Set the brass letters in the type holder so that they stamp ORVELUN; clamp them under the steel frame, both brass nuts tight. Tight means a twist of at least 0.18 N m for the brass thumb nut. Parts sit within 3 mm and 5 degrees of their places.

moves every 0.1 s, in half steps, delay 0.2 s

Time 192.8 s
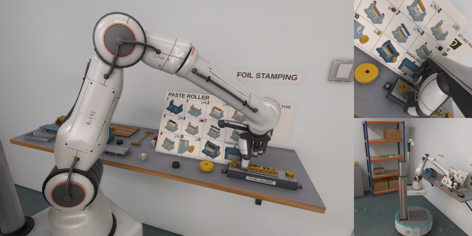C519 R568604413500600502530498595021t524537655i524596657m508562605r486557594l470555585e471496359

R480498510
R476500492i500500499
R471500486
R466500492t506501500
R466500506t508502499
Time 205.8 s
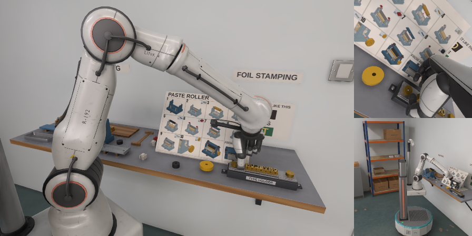C519 R562603414502600502530498595023t519534655i524596656m508562606r486557594l470555585e466494358

R485504532
R484500515t503509498
R475500487t500507498
R497498457t498503499
R533498444t496499500
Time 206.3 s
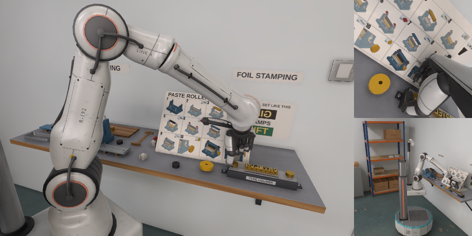C519 R556603418501600502531498595020t528537655i524596656m508562606r486557594l470555585e462493358

R558500472
R564500515
R539500538
R504498537
R482496516
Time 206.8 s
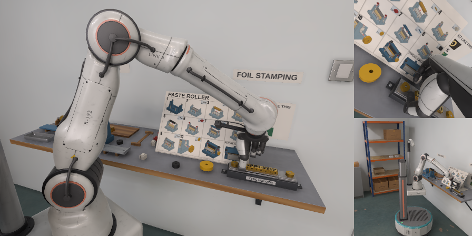C519 R567603413501600502531498595020t524538654i524596656m508562606r486557594l470555585e468495358

R476498494
R472500487
R467502490t505498501
R471500494t508495502
hold
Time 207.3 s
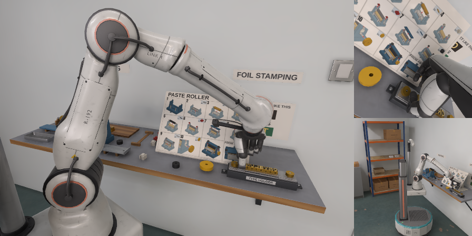C519 R564603414502600502531498595017t517541653i524596656m508562606r486557594l470555585e467494359

R483502502t512496502
Rt513497501
Rt515498501
R484502506t516499501
R474502513t516500501
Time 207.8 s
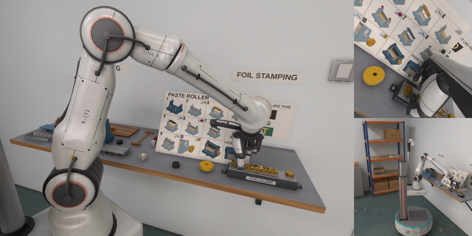C519 R562603414502600502530498595022t518536654i524596656m508562606r486557594l470555585e465494358

R469504522t516501500
R476504530t512504499
R486500523t500504499
R479498500t491502500
R479498473t490501500
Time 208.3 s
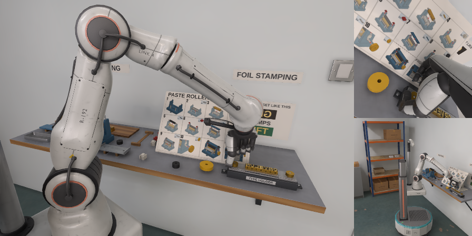C519 R558603418501600502531498595022t535535655i524596656m508562606r486557594l470555585e463493359

R510498448t493500500
R544498450t497500500
R564500488
R558500526
R523500538
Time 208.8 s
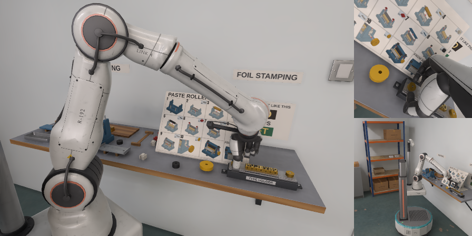C519 R561603410502600503531497595021t524537655i524596656m508562606r486557594l470555585e463493357

R493498531
R480498507
R476498492
R471500488
R468502491t506499500
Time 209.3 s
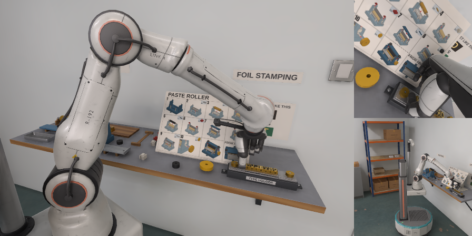C519 R565603415502600502531498595020t520538654i524596656m508562606r486557594l470555585e468495359

Rt509498501
R482502500
Rt512497501
Rt514496501
R489502502t515496502
R506500498t517496502
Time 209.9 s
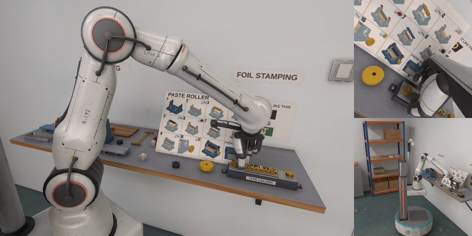C519 R563603414502600502530498595018t516540653i524596656m508562606r486557594l470555585e466494358

R509500492501500501500t518496502
R484500488501496501500t515496501
R458498489500494500500
R469496493499496499500t506499500
R490498498500498500500t492502499
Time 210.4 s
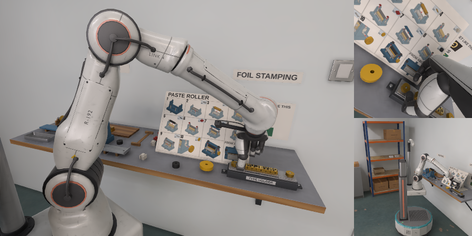C519 R563603412500600502528498596023t532535655i524596656m508562606r486557594l470555585e467495358

Rt488503499
hold
hold
R499498499500486500500i500499500
R499498499500472500500t500505500i500495500
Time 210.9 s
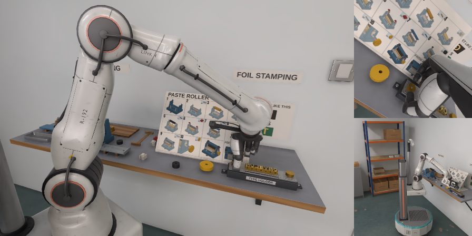C519 R560603411501600502526497597021t525537654i524596656m508562606r486557594l470555585e465494357

R500500497500468500500
R499500499499468501500i500496500
R500502500499470501500t500502500
R500504500500474500500t500498500i500499500
R500502500500484500500t499499499i500497499m500500499r500500499l500500499
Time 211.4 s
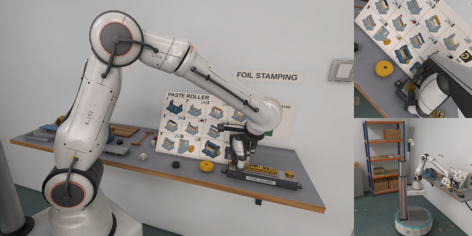C519 R560603411501600502504498600014t525541654i524592656m508562605r486557594l470555585e471496358

Rt500501500i500499500m501500500r499500500l501500500
R497498500i500498499r500500499l500500499
Rt501506499i501495498m500500496r500501496l500501497
Rt500501500i500499500m499500500r501500500l501500500
Ri500500501m499500502r500500502l501500502
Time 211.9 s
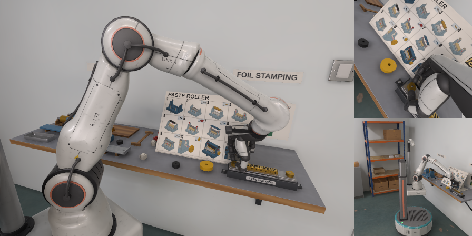C519 R560604411501600502491498600013t524542654i525591656m509562605r486557594l470555584e475498359

Rt499500500i500500501m500500503r500500502l500500502
Rt500503499i500496499m500501498r500500498l500500499
Rt501504499i501495498m500500496r500500496l500500497
Rt500500501i500500501m500500501r500500501l500500501
Rt500503500i500498500m500500501r500500501l500500501
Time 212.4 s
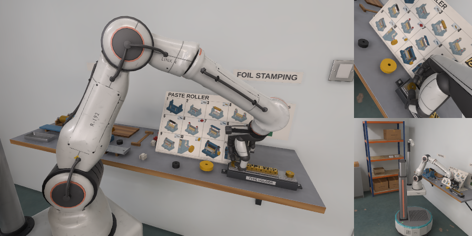C519 R560604411501600502491498600008t524545654i525588656m509562603r486557592l470556584e475498359

Ri500498499m500501500r500500499l501500499
Ri500496499m500501497
Rt501503499r500501497l501501497
Rm500500498
hold
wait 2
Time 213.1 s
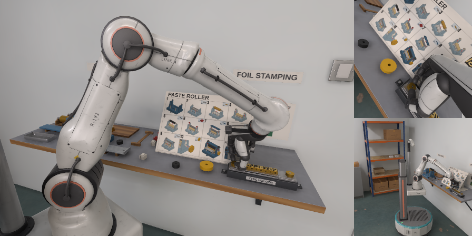C519 R560603411501600502491498600007t524546654i525587656m509562600r486558589l470557581e475498359

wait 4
Rt500502499i500498499
Rt500499500i500499500
Ri500501500
Rt500498500i500502500
Rt500498500i499503500
Rt500498500
hold
Ri500501500m500500502r500500502l500499502
Rm500500503r500500503
Rm500500503l500500502
Rm500500503r499499502l500500502
R500502500
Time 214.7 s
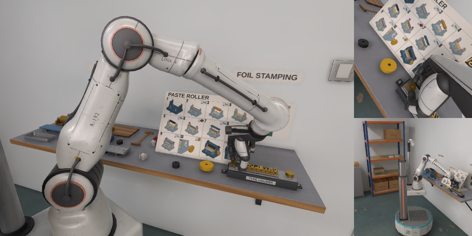C519 R560604411501600502491498600013t524542654i525591657m509562602r486558591l470556582e475498359

hold
R497500500m500500501r500500501
hold
hold
hold
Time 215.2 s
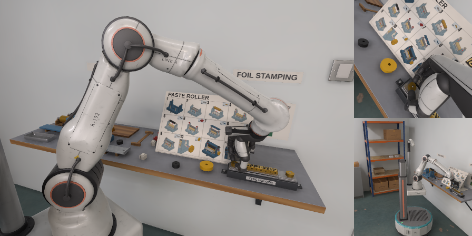C519 R560604411501600502491498600013t524542654i525591657m509562605r486557593l470556584e475498359

Rt500505500i500495500
hold
Rt501500500i500495500
Rt501501499i501497498
Rt501507497i502492496m500500497r500501497l501500498
R499500499t501514494i502487493m500499495r500500496l501501496
Rr500500496
Rt502513495i502487494m500500495r500500496l501501496
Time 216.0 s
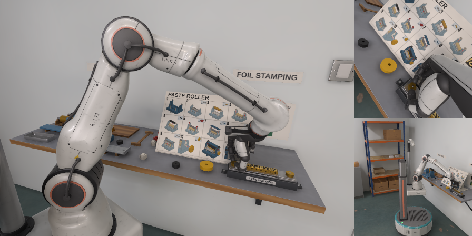C519 R560604411501600502491498600008t524545654i525587656m509562604r486557593l470556584e475498359

Rm500500495r500500496l501501497
Rt502515494i503485493m500500496r500501496l500501497
Rm500500496r500501496l500501497
R499498499500508500500m500500496r500501496l500501497
R499500499500520500500m500500496r500501496l500501497
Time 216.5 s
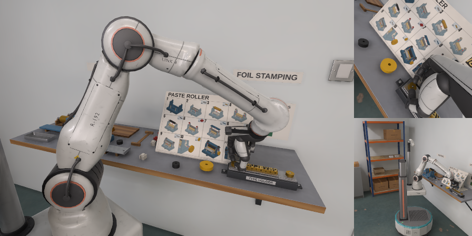C519 R560604411501600502491498600006t524546654i525586656m509561596r486558586l470558577e475498359

R499500499500528500500m500501497r500501497l500501497
R499500499501532499500m500502498r499501497
R501500499501532499500
R501500499501532499500t505516494m500502498r499502499
R499500499501532499500
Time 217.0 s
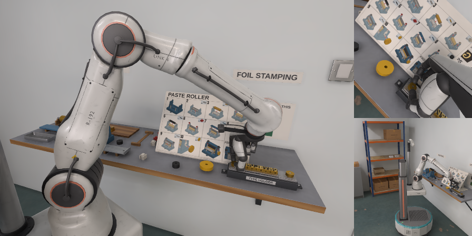C519 R560604411501600502512498599007t521546654i526586656m509563590r486559580l469559573e468495358

R497500500500532500500
R497500500500532500500
R497500500500530497500t507516493r500501499
R494500500500530497500
R494500500500532500500
